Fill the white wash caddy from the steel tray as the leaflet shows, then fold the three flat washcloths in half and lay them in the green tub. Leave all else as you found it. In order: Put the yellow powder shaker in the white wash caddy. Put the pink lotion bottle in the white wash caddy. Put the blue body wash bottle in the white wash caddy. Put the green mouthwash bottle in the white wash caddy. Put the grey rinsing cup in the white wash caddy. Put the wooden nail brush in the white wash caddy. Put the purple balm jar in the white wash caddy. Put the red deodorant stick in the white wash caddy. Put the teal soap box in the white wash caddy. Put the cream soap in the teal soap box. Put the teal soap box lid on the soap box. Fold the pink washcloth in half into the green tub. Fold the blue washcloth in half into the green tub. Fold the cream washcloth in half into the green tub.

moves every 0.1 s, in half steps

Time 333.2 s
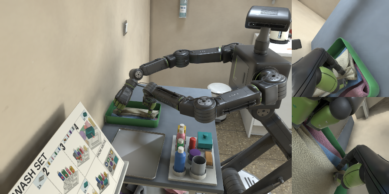C528 R465693566457590508483500402000t518537623i517556625m507545562r490543556l478542551e553633621 L505693560481598502483499401003t514471625i518451625m506455563r490457556l478458551e562640486

hold
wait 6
Rt499510497i501488496m500500501r499500501 Lt502482495i501514494m500500501
Rt498497500i499502499m500500502r500498503l501498502 Lt502495498i499497500m500501505r500500503l500501501
Rt497483501i498517501m500497507r500498505l500499505 Lt500509499i496477501m500501509r501504506l501502506
Rt498478501i499522501m500499510r500498508l500498505 Lt499514499i493475500m500499507r500503508l501502505
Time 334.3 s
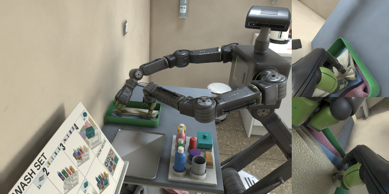C528 R465693566457590508483500402006t517531624i516561625m507544565r490541559l479540553e553633621 L505693560481598502483499401007t515472624i519444626m506456568r490458559l478460553e562640486

Rt498479500i499520500 Lt500516500i495473499m500500506
Rt500490500i500509500m499501505r500500504l500500502 Lt500508500i498486499r500499503l500500502
Rt500498500i500502500r500500502l501500502 Li499495500m500501503r500500502
Ll500500502
Rl500500502 Lr500500501
Rl500500502 Ll500500502
